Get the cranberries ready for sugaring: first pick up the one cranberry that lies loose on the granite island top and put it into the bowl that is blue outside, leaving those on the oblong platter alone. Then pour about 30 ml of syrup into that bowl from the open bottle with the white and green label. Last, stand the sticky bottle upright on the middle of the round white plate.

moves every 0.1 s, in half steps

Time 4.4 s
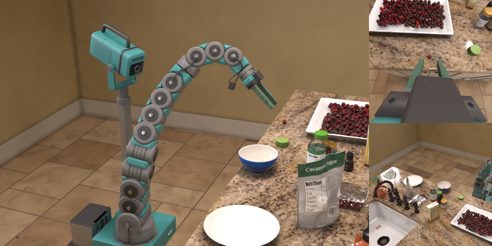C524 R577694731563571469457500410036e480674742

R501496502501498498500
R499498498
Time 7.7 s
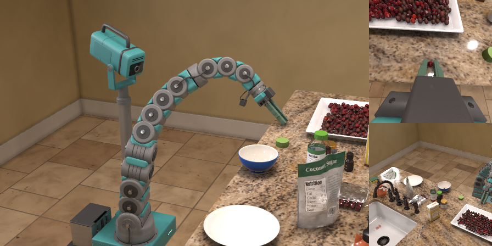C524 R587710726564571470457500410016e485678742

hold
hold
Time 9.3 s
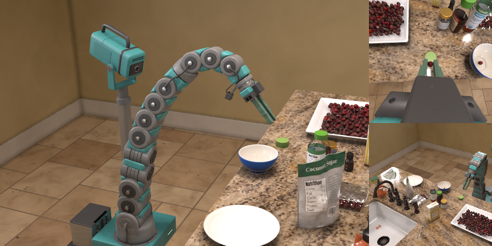C524 R568691683556576468450500413015e477668716

R464494403501506502500
R465496401503506503500
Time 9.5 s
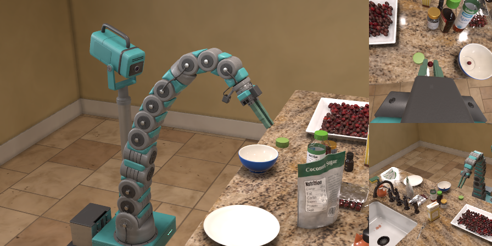C524 R564691672555577467448500414015e476667710

R465500401501506504500
R464504403501506504500
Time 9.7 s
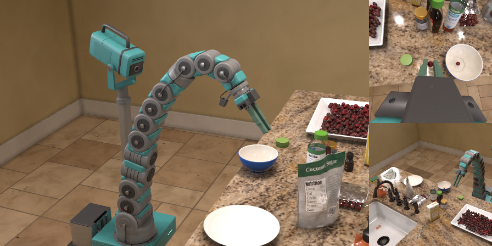C524 R560691661553578467447500415015e476667703

R463504405501506504500
R465502408503506505500
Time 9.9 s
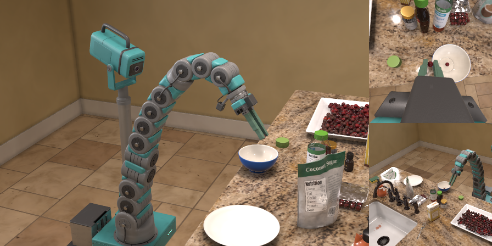C524 R556691650551579467445500417015e476668697

R471502417501506504500
R477502438499504502500
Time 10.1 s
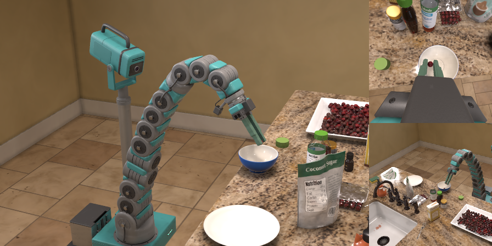C524 R553692641549581466443500418015e477669691

R483500462499502502500
R490498483
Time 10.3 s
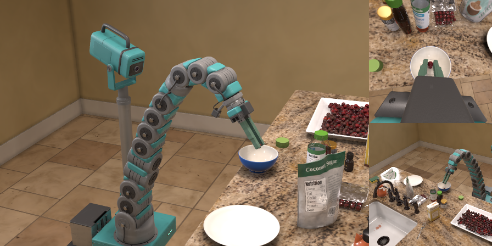C524 R552692636548581466443500418015e477669688

R497500495
hold
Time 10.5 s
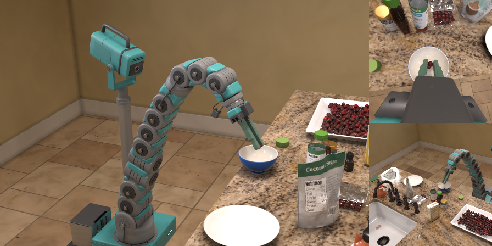C524 R552692636548581466443499418015e478669688

hold
hold
hold
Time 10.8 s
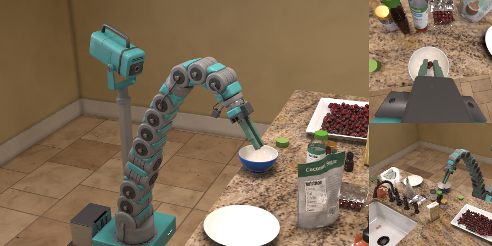C524 R552692636548581466442499418015e478669688

hold
R498500501
hold
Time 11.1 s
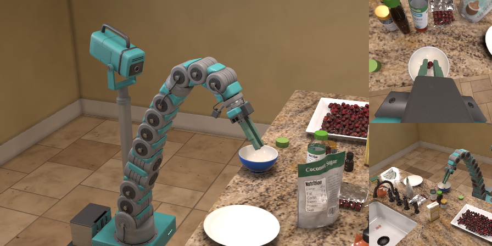C524 R552692636548581466442499418015e478669688

hold
hold
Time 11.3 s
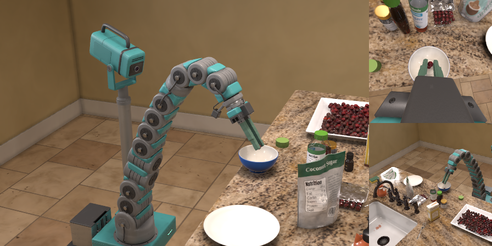C524 R552692636548581466442499418015e478669688

R501516496
R504536493502500499500
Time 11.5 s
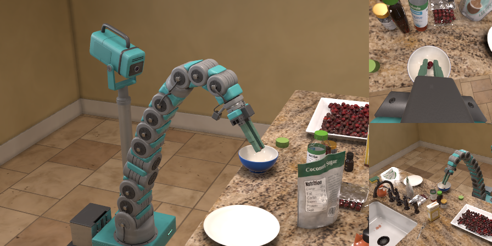C524 R552695635547581466442499418015e477669688

R508550492
R510556492
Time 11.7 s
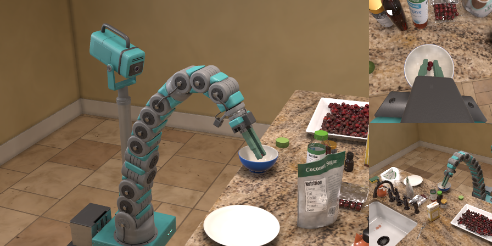C524 R554701634548581467442500418015e475670688

R511544491
R509526490501500498509
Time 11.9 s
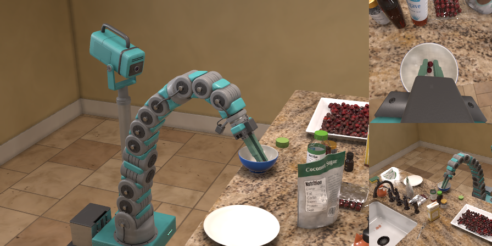C524 R555706633548581467442500418015e474670688

R504514493
hold
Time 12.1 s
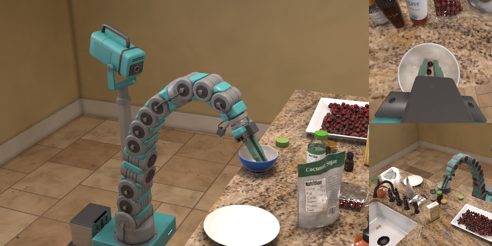C524 R555707633548581467443501418019e474671688

hold
hold
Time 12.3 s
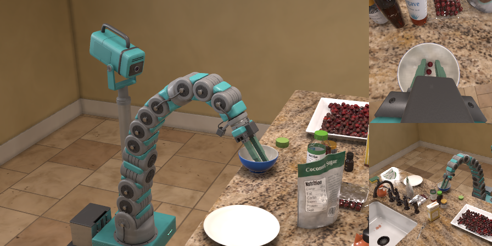C524 R555707633548581467443501418024e474671688

hold
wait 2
R495480503498500499503
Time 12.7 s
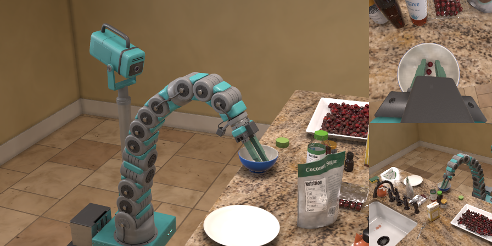C524 R555706633548581467442501418024e474671688

R492460506498500499506
R489442509498498499500
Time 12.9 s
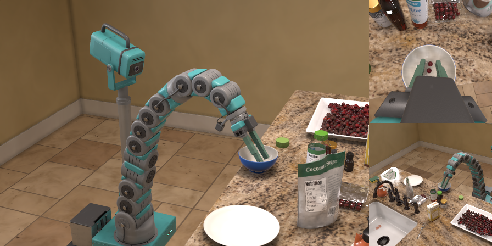C524 R554701634548581466443500418030e475670688

R487430509498498499511
R503432503494496490500
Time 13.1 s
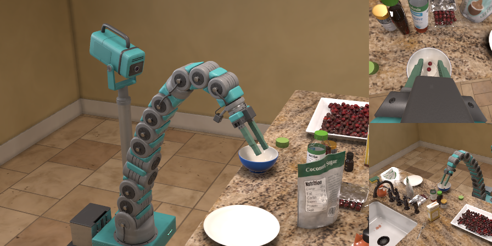C524 R554693635550579465444500417039e477670688

R533450492489492478509
R550466484485490473500
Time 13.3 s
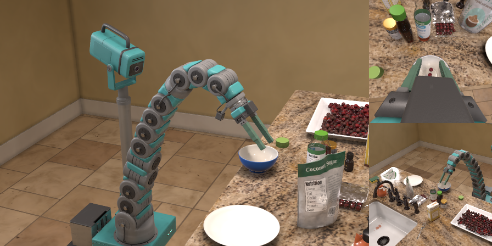C524 R559688633558573464446501416047e476669687

R555476482483488471508
R557480482482486468500
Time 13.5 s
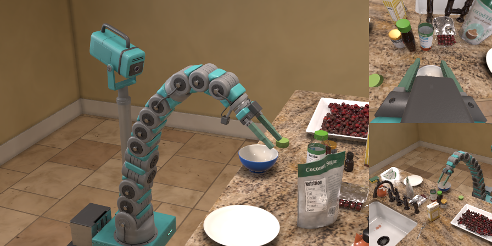C524 R565686631567564463451501413055e474670687

R556480484482488468509
R554482484484488469500
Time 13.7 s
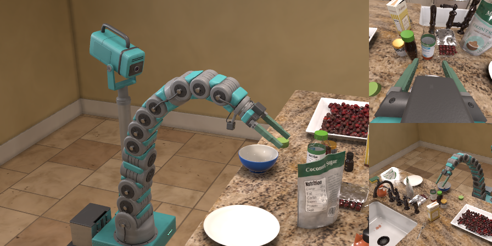C524 R572684630575554462455501411064e472671686

R550484483485488471500
R539486488488490476500
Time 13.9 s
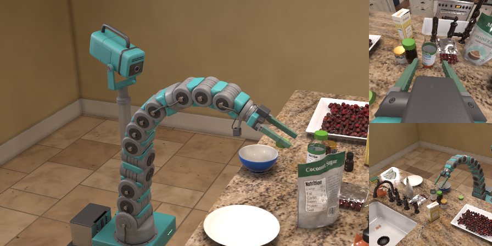C524 R577683628582545463459500409064e471672684

R526488495490494483500
R511492497495498488500
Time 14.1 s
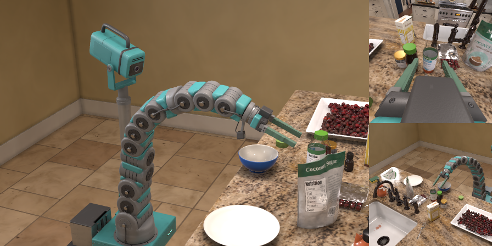C524 R580682627584539463460500408064e471673683

hold
R498498501499500498500
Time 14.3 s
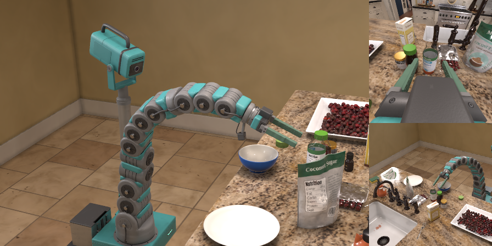C524 R580682627585538463460500408064e470674683

hold
R498498499
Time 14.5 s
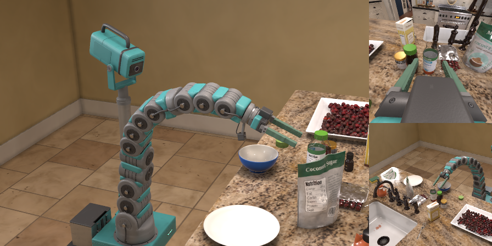C524 R580682627585537463460500408064e470674683

R508502494
R526510488
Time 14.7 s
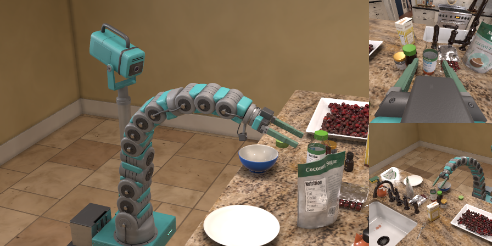C524 R582682626585537463460500408064e471674682

R545518481500498500500
R561526475
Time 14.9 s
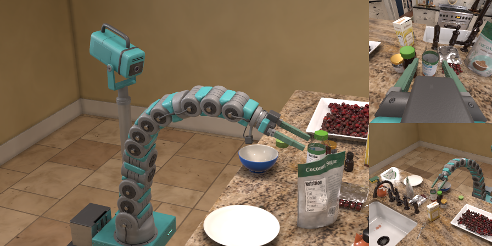C524 R587685624585538464461500408064e476676680

R559528474
R543518480
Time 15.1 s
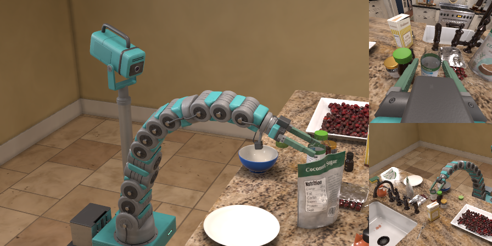C524 R594688621585538464461500408064e483679677

R520508489
R507504498
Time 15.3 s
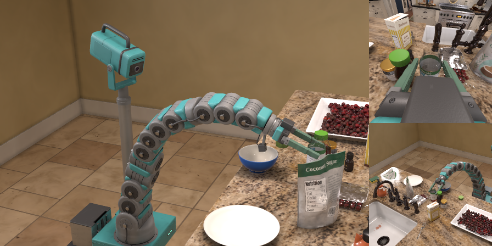C524 R596689620585538464461500408064e486680676

hold
R498498501500500500495
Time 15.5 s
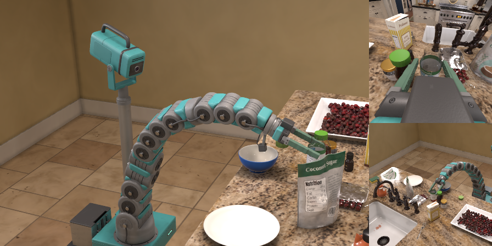C524 R596689620585538464461500408064e486680676

hold
R498498499500500500495
hold
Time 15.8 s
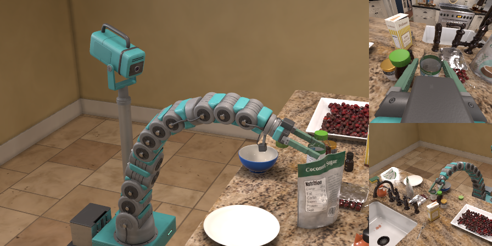C524 R596689620585538464461500408061e486680676

hold
R498498499500500500495
hold
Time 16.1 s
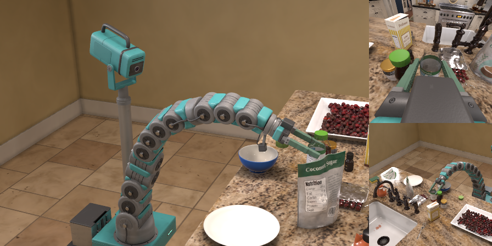C524 R596689620585538464461500408059e486680676

R498498499500500500495
hold
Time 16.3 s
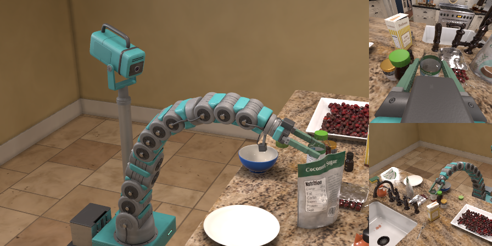C524 R596689620585538464461500408057e486680676

hold
R498498501500500500495
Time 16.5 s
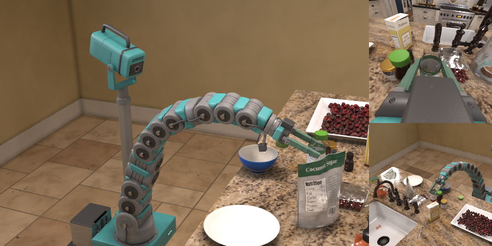C524 R596689620585538464461500408054e486680676

hold
R498498499500500500495
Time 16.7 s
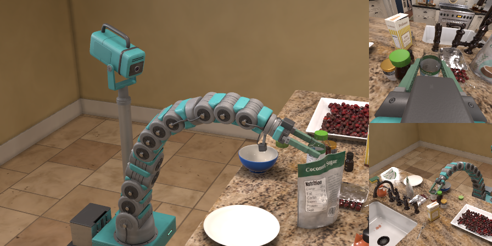C524 R596689620585538464461500408053e486680676

R498498499501500498504
hold
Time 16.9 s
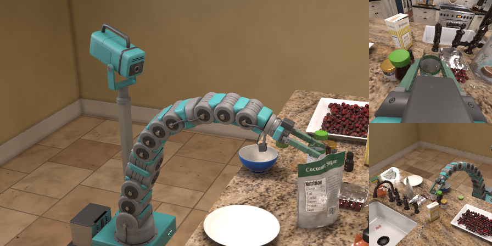C524 R596689620585537464461500408053e486680676

hold
hold
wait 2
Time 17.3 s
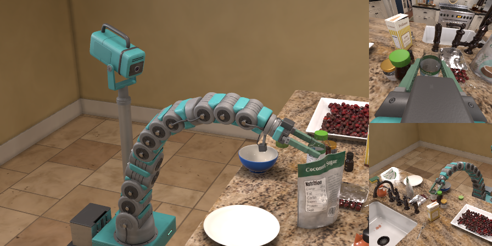C524 R596689620585537464461500408053e486680676

R498480499
R496460501
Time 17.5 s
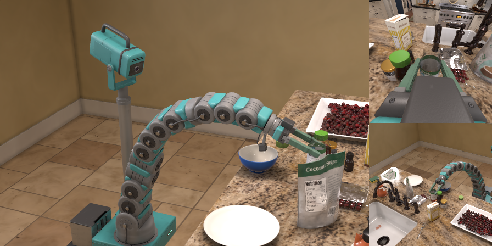C524 R596687620585538464461500408053e487680676

R491440502502502501500
R485424500504504499500
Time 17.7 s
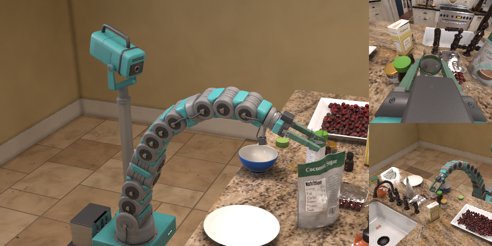C524 R595681621585539464461501408053e489679676

R479432503509504496500
R467450506516504496500
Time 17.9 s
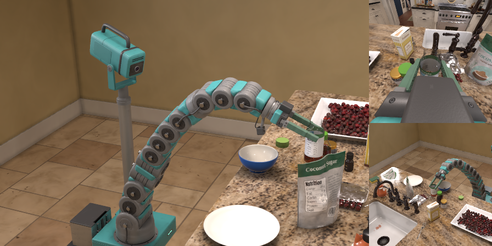C524 R594674621585539464459504409053e492679676

R459458506519506497500e508502486
R461466508521508499500e514506479
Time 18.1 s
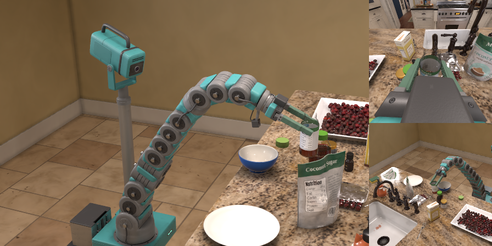C524 R589669622584541465457511410053e492679675

R455476515525508499500e507506483
R448484525530510498500e487496494
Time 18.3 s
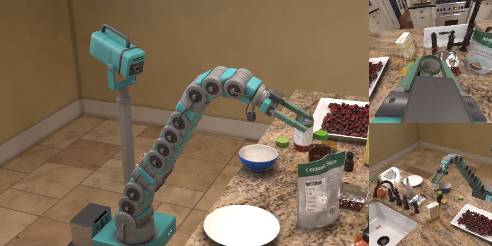C524 R585667624583544466454519413053e492679673

R451496528530510498500e463480513
R459510528529508500500
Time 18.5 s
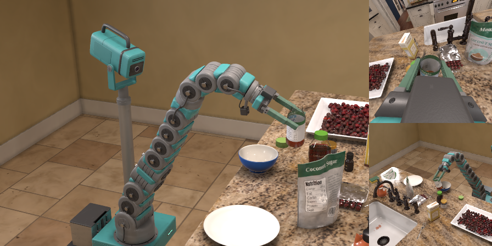C524 R579666627582547468451529418053e488676675

R460516533529510500500
R459528537532512498500
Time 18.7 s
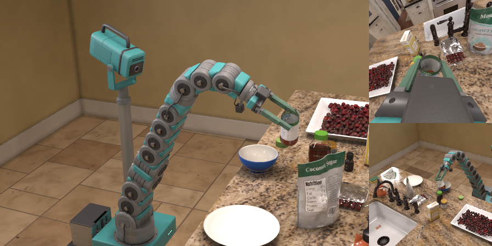C524 R575669630581550470448538423053e482673678

R453530545532512496500
R454538548534510499500
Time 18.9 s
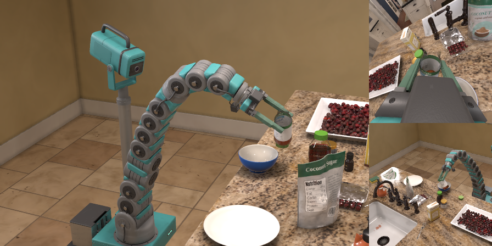C524 R570672635581552473446548431053e472670683

R458542549535510501500
R458542549535510501500
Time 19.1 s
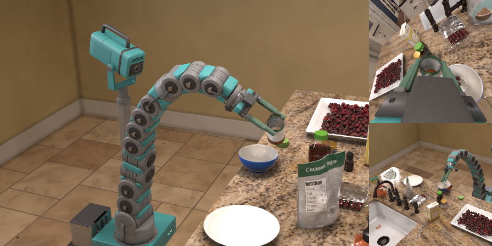C524 R566677641580555477443557440053e466669686

R458538547535510499500
R463534544536510497500
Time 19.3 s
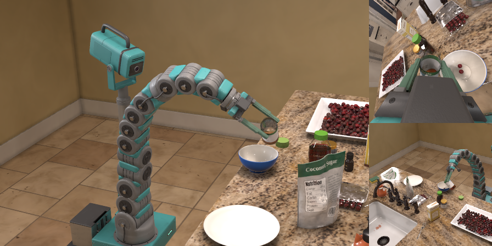C524 R561681646580557481442565451053e460668689

R472530536536508497500
R479518525534506497500
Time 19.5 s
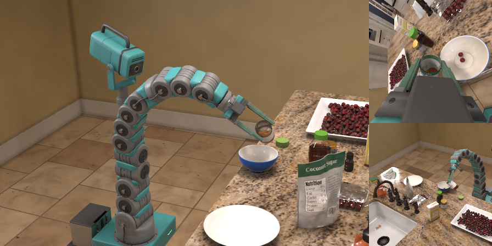C524 R558685650580558486441571462053e455668690

R490512516535502495500
R496504507533500492500
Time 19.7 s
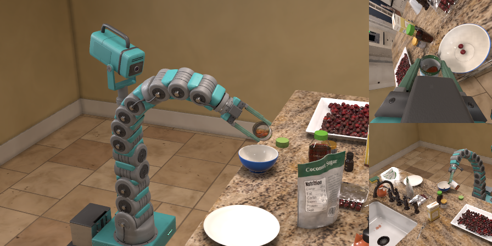C524 R557686652581558493442577473053e453669687

R497498503527500493500
R498496501519500497500
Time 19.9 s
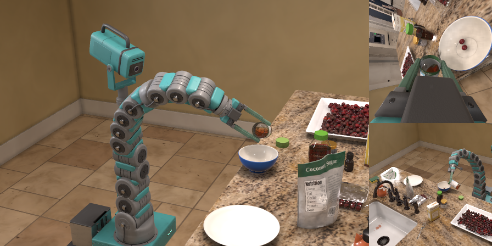C524 R557686653582557499444581481053e452670684

R500496500511500497500
hold
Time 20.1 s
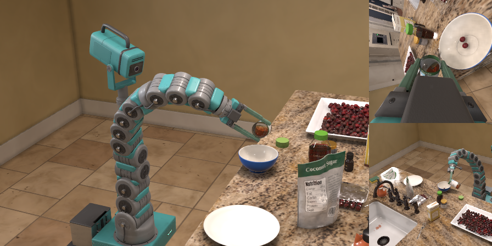C524 R557686653583556502445582485053e452670682

hold
R498498499500500500500
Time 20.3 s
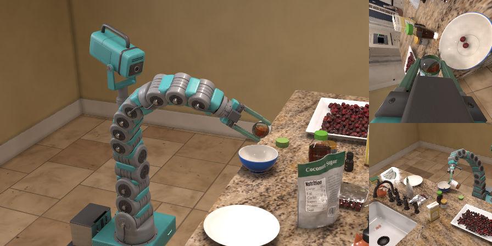C524 R557686653583556502445582485053e452670682

hold
R498498499504500499500
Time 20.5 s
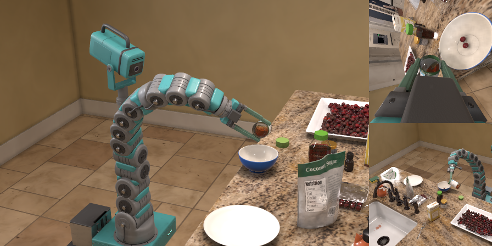C524 R557686653583556502445582485053e452670682

R498498499511500499500
R498498499518500496500
